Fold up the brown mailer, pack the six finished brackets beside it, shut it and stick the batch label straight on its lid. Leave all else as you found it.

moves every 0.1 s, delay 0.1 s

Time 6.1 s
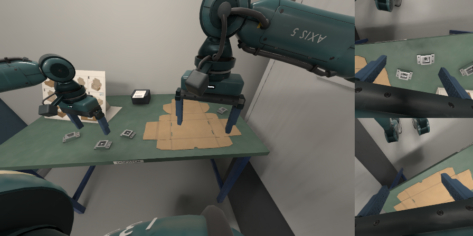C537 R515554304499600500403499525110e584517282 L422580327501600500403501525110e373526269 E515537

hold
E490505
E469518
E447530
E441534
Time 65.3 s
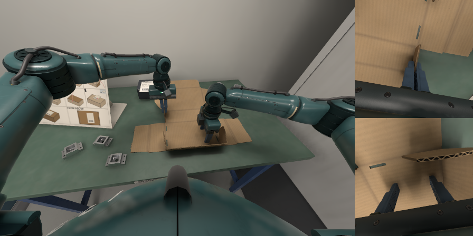C546 R530614327500600500513500401064e598554296 L484601351500600500400500490003e425530307 E500546

L504498487516500501500
L503500488516501501500
L503501488517501501500
L503503488517500501500
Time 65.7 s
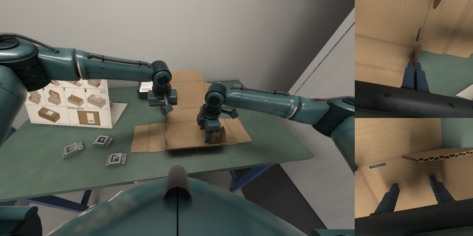C546 R530614327500600500513500401064e598554296 L484600346497595531400500490002e419524304 E500546

L503505488516500501500
L503508486509501501500e503494499
L503512484502501500500
L503515482
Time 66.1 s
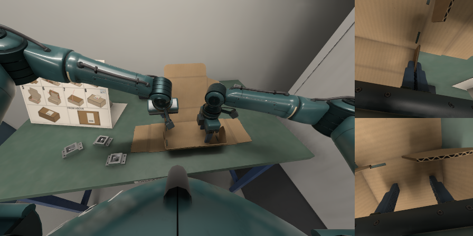C546 R530614327500600500513500401064e598554296 L485600342496589545400500490002e420520303 E500546

L503518482497501500497
L503520484
R501513501 L503521486
R501507501 L502519489496501500506
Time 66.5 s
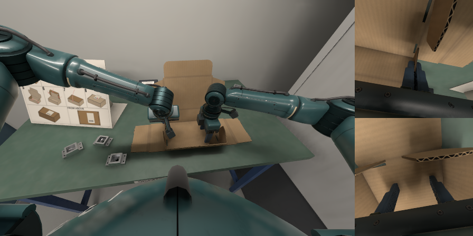C546 R530614327500600500513500401064e598554296 L486604336495588547401500489003e421522304 E500546

R501499501501502500496
R501485500503502501500
R501470498505502501496e509482497
R501463497506502501496
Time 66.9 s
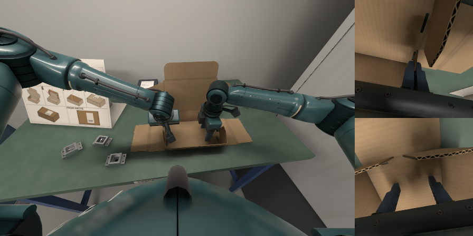C546 R531605326499600505511505401056e600550295 L486606334496590544400500490002e420523304 E500546

R501464497506501501496
R506466498505501500496
R512469498505501500496 L500506500498500500500
R521479497503500500496
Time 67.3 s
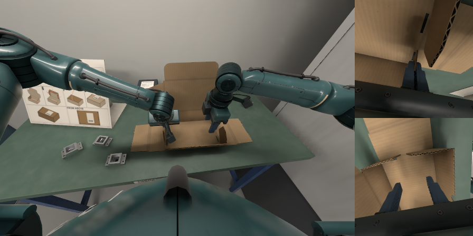C546 R533591325499599513509513401051e604543293 L486606334496590544400500490002e421523304 E500546

R529489497501500500496
R529496499500500500496
R523499499500500500496
R513501500500500500496
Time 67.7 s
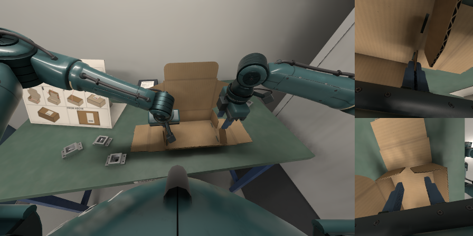C546 R545588324499599514509514401043e613542284 L486606334496590544400500490002e421523304 E500546

R504501501499500500496
R500501501499500500496
R499501500500500500496
R500501500500500500496
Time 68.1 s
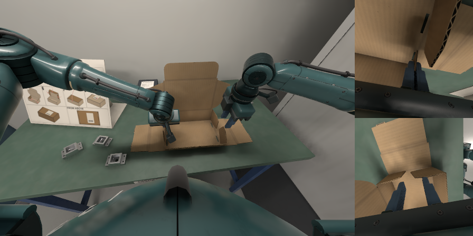C546 R546588324498599514509514401035e614542284 L486606334496590544400500490002e421523304 E500546

R500501501500500500496
R500501501500500500496
R500501501500500500496
R500500501500500500496
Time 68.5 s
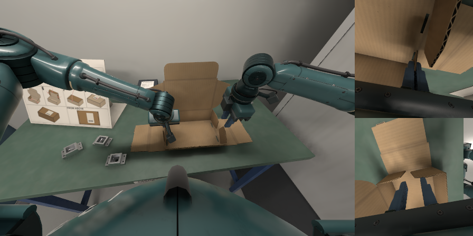C546 R546588324498599514509514401027e614542284 L486606334496590544400500490002e421523304 E500546

R500504500500500500496 L500507500
R499513499 L500509500
R498518501 L500511499
R498514506 L499512499
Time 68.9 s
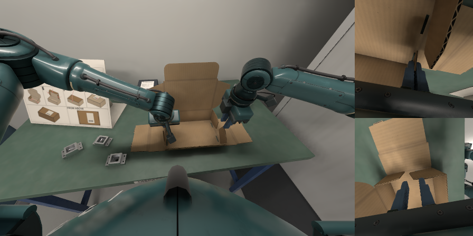C546 R546593324499599514509514401023e613544284 L486607333496590544400500490003e421523304 E500546

R499509510 L499512500
R499506511 L499510500
R499507511
R499507511
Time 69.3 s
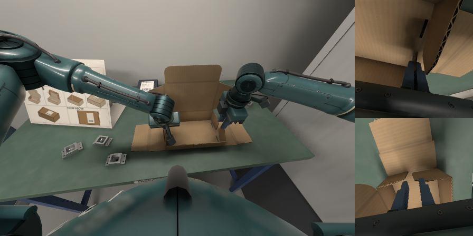C546 R545595328498599514509514401022e612545286 L486608333496590544400500491003e421524304 E500546

R500507511
R499508510
R499508510
R499508510e497499503
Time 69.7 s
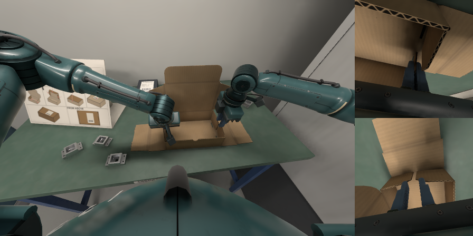C546 R545598332499599514510514401023e610547287 L486608333496590544400500491002e421524304 E500546

R499507508
R500505505
hold
hold
L499506501498500500533
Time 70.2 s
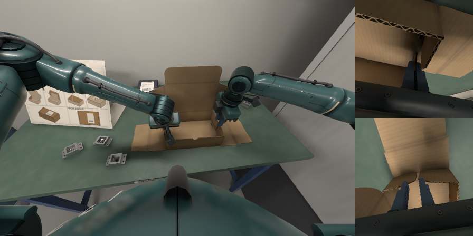C546 R545600334499599514510514401022e609547288 L486609333496590544400500491002e421525305 E500546

hold
hold
hold
hold
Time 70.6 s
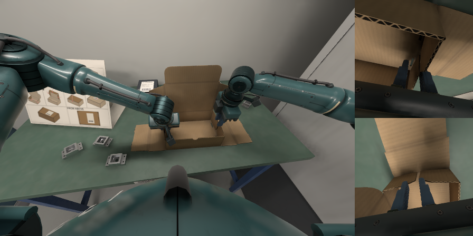C546 R545600334498599514510515402022e609547288 L486610333496591542400500491032e421525305 E500546

hold
L499501499499500500500
L497502494496500500500
L496504489494500499500
